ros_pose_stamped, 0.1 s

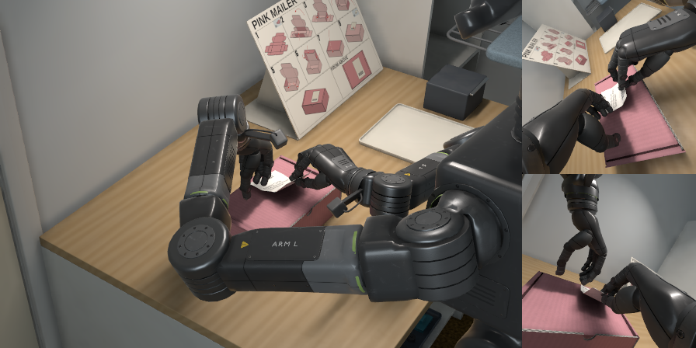R 467 -34 121, 69 0 -72, 70 -21 68, 0, tips 16 42 124, 24 52 126, 6 54 125, -10 43 56, -22 41 51. L 519 39 118, -3 8 -100, -25 96 9, 43, tips 15 -18 124, 21 -76 126, 4 -75 125, -12 -76 121, -27 -78 109. Base. Camera -302 944 1044, 54 -60 -59, -75 -67 0
right_pose: {position: {x: 0.4674, y: -0.0337, z: 0.1210}, orientation: {x: 0.722, y: 0.582, z: 0.291, w: 0.236}}
right_gripper: {position: 0.0000}
right_thumb: {thumb_x: 0.0157, thumb_y: 0.0418, thumb_z: 0.1243}
right_index: {index_x: 0.0241, index_y: 0.0516, index_z: 0.1262}
right_middle: {middle_x: 0.0058, middle_y: 0.0537, middle_z: 0.1249}
right_ring: {ring_x: -0.0100, ring_y: 0.0431, ring_z: 0.0557}
right_little: {little_x: -0.0217, little_y: 0.0413, little_z: 0.0510}
left_pose: {position: {x: 0.5195, y: 0.0394, z: 0.1179}, orientation: {x: 0.126, y: -0.991, z: -0.042, w: 0.009}}
left_gripper: {position: 0.0427}
left_thumb: {thumb_x: 0.0146, thumb_y: -0.0179, thumb_z: 0.1245}
left_index: {index_x: 0.0212, index_y: -0.0756, index_z: 0.1257}
left_middle: {middle_x: 0.0043, middle_y: -0.0754, middle_z: 0.1250}
left_ring: {ring_x: -0.0121, ring_y: -0.0760, ring_z: 0.1213}
left_little: {little_x: -0.0273, little_y: -0.0776, little_z: 0.1089}
base: {forward: 0.0000, left: 0.0000, turn_left: 0.000}

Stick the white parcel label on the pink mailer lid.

right_pose: {position: {x: 0.4590, y: -0.0338, z: 0.1035}, orientation: {x: 0.718, y: 0.577, z: 0.304, w: 0.243}}
right_thumb: {thumb_x: 0.0203, thumb_y: 0.0575, thumb_z: 0.1185}
right_index: {index_x: 0.0221, index_y: 0.0440, index_z: 0.1236}
right_middle: {middle_x: 0.0058, middle_y: 0.0490, middle_z: 0.1227}
right_ring: {ring_x: -0.0103, ring_y: 0.0426, ring_z: 0.0559}
right_little: {little_x: -0.0212, little_y: 0.0411, little_z: 0.0517}
left_pose: {position: {x: 0.5225, y: 0.0034, z: 0.1064}, orientation: {x: 0.126, y: -0.991, z: -0.042, w: 0.008}}
left_gripper: {position: 0.0429}
left_thumb: {thumb_x: 0.0147, thumb_y: -0.0180, thumb_z: 0.1245}
left_index: {index_x: 0.0208, index_y: -0.0762, index_z: 0.1256}
left_middle: {middle_x: 0.0040, middle_y: -0.0757, middle_z: 0.1258}
left_ring: {ring_x: -0.0122, ring_y: -0.0759, ring_z: 0.1211}
left_little: {little_x: -0.0271, little_y: -0.0784, little_z: 0.1088}
